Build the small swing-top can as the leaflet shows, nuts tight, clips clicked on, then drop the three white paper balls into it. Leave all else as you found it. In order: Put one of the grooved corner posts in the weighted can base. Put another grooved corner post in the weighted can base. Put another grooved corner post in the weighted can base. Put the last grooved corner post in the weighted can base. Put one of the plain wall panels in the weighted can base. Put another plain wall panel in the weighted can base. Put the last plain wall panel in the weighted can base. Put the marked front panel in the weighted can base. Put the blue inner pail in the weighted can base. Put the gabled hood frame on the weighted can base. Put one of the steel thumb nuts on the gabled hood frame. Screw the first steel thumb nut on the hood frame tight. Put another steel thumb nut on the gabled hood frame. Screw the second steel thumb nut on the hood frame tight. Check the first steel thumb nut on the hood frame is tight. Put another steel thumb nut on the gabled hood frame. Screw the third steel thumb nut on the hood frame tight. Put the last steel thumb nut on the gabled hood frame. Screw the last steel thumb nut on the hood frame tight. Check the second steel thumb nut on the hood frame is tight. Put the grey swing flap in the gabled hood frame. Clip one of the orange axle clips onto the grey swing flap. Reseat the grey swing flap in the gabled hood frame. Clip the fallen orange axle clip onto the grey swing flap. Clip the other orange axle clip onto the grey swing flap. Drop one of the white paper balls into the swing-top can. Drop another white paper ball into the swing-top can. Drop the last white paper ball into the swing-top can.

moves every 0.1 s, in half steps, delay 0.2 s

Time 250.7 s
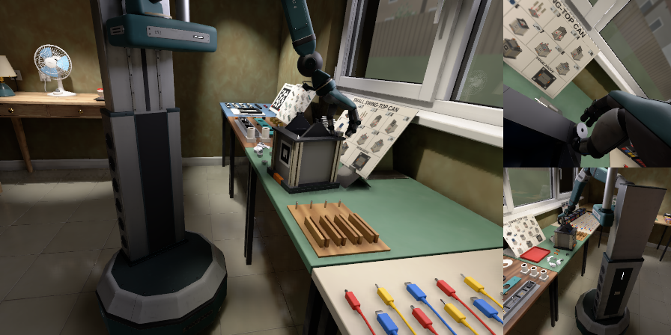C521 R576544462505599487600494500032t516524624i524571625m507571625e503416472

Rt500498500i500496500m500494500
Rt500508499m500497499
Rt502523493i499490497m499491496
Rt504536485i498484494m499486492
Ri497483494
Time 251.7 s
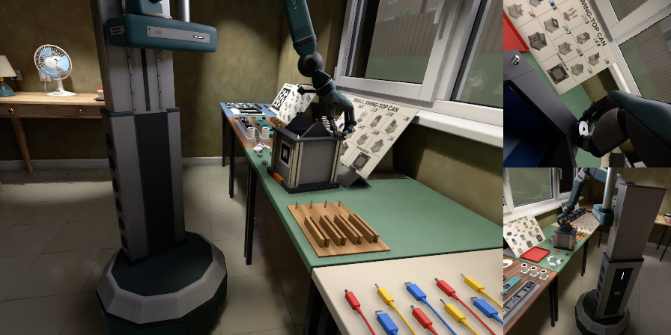C521 R576545462507596472597500523015t512531623i524563625m506558623e503416473

R502498492541558494500t508516495i498492497m500499500
R501498494539558488500t508514496m500501501
R501498494540558484500t508513497
R501500494537554480500i498491498
R502500497524534486500t509515496
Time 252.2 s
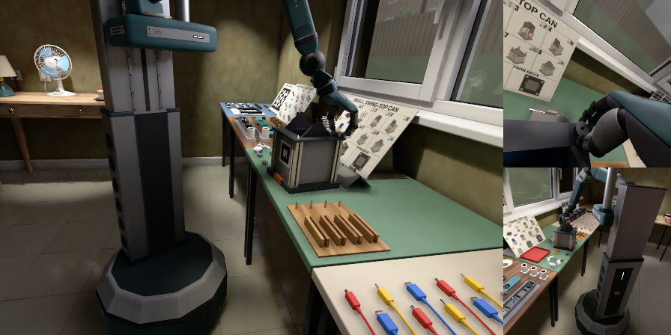C521 R576545462504599512594500466015t512530623i524563625m506558623e503416470

Rt509517495m500499500
Rt510516495i498491497
Rt510515496m500500501
Rt508511497i499494498
Rt502504499i500498499m500501500
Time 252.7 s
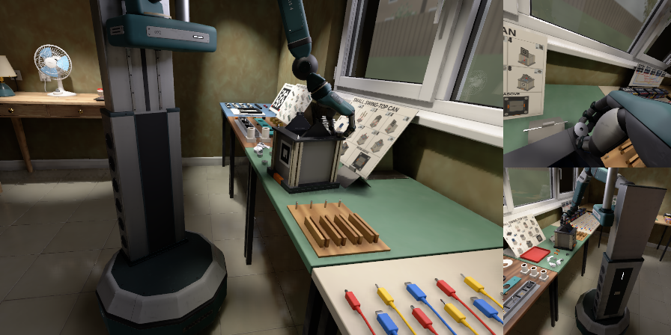C521 R575545462517595526583501444016t511530624i524563625m506558623e503417469

Rt499499500i500501500
Rt500497500i500504500m500504500
Rt500496500i500506500m500506500
Rt503494500i500507500m500511501
Rt505495500m501509502
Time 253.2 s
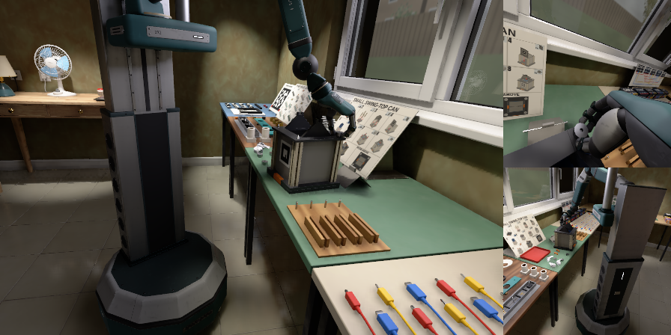C521 R576545462517595526583501444020t510527624i524564625m506559623e503417469

Rt506496501
R500500500496496500500t505497500
R502498504475470504500t502500500
R503498506454442508500t500501500
R504498509446430510500m500501500
